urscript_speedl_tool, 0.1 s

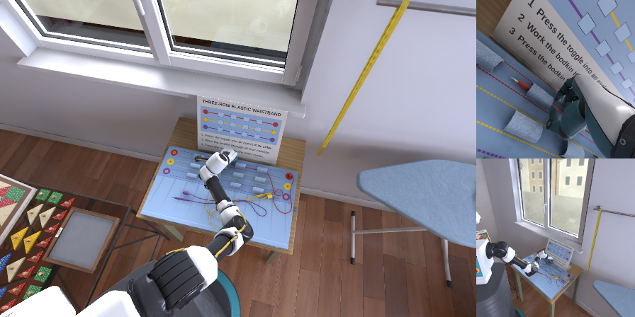R -58 1118 587, 12 99 -3, 24 0 97, 8, tips 18 30 106, 18 64 108, 6 43 74, -10 40 66, -21 39 59. Base. Camera 1118, -1 88 48, 100 1 0

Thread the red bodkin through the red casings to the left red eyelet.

speedl(in_tool([-0.011, -0.002, -0.050, 0.00, 0.00, 0.00]), a=5)
rq_move(232)
set_thumb([0.000, 0.000, 0.000])
set_index([0.000, 0.000, 0.000])
set_middle([0.000, 0.000, 0.000])
set_ring([0.000, 0.000, 0.000])
set_little([0.000, 0.000, 0.000])
set_base([0.000, 0.000, 0.00])
